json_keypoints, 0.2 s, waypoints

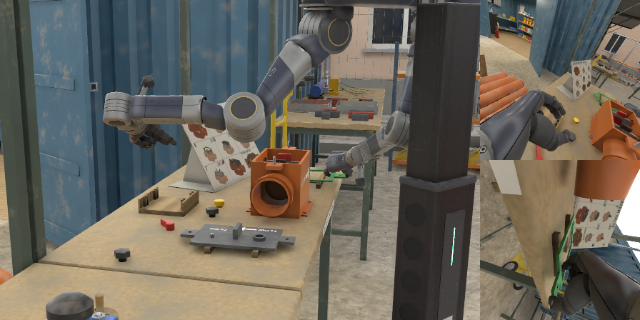R 480 -263 34, 53 -63 -57, 77 64 0, 31, tips 14 15 124, 15 79 125, 6 44 68, -10 40 61, -21 40 55. L 399 472 252, -7 -81 -58, -100 9 0, 28, tips 15 -25 125, 24 -68 126, 7 -68 125, -10 -40 66, -22 -39 60. Base. Camera -993 1250 544, 79 -58 -21, -59 -81 0
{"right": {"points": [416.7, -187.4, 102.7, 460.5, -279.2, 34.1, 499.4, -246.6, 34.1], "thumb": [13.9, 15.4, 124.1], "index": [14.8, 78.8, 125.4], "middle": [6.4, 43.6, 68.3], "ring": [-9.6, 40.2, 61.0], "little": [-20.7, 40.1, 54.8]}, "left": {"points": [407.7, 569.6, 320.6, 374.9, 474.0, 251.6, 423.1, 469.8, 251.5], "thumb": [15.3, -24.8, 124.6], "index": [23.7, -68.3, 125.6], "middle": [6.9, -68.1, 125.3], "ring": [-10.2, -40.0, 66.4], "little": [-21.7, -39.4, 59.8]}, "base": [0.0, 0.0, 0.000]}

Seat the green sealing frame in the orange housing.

{"right": {"points": [416.9, -187.2, 124.5, 466.3, -274.2, 55.9, 494.1, -250.9, 55.9], "thumb": [15.9, 33.1, 121.2], "index": [16.1, 60.3, 122.5], "middle": [6.3, 43.6, 66.2], "ring": [-9.7, 40.2, 58.6], "little": [-20.7, 39.7, 53.5]}, "left": {"points": [407.7, 569.8, 320.5, 374.9, 474.2, 251.6, 422.8, 470.0, 251.4], "thumb": [15.4, -24.4, 124.6], "index": [23.5, -68.8, 125.6], "ring": [-10.3, -40.2, 65.6], "little": [-21.2, -39.5, 59.5]}}
